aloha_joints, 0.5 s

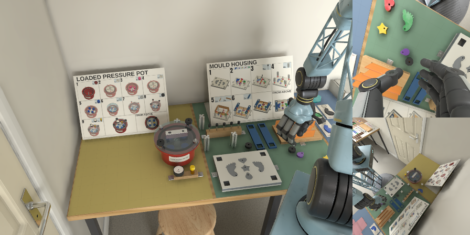R joints 79 34 11 125 -16 23 -116, 241 -484 103, 0 1 -100, 49 87 1, 41, tips 0 -33 176, 30 31 178, 0 32 178, -30 31 178. Torso joints 559. Camera 137 536 974, 43 -64 -64, -85 -53 -4
[1.374, 0.590, 0.188, 2.184, -0.271, 0.400, -2.026, 0.27, 0.000, -0.033, 0.176, 0.030, 0.031, 0.178, 0.000, 0.032, 0.178, -0.030, 0.031, 0.178, 0.559]

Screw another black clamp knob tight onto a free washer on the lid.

[1.387, 0.622, 0.186, 2.179, -0.311, 0.372, -2.074, 0.27, 0.000, -0.033, 0.176, 0.030, 0.031, 0.178, 0.000, 0.032, 0.178, -0.030, 0.031, 0.178, 0.559]
